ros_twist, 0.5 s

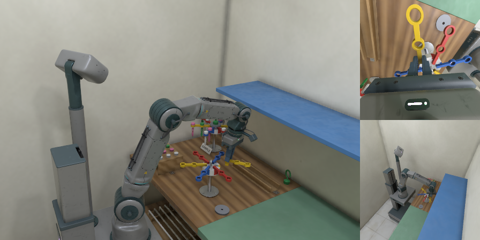R 521 13 185, -9 8 -99, -90 -43 5, 9. Base. Camera -287 -1035 934, 43 81 -40, 89 -46 3

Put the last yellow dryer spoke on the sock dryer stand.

twist: {linear: {x: -0.046, y: 0.046, z: 0.025}, angular: {x: 0.21, y: 0.08, z: 1.06}}
gripper: {position: 0.000}
cmd_vel: {linear: {x: 0.000, y: 0.000}, angular: {z: 0.000}}
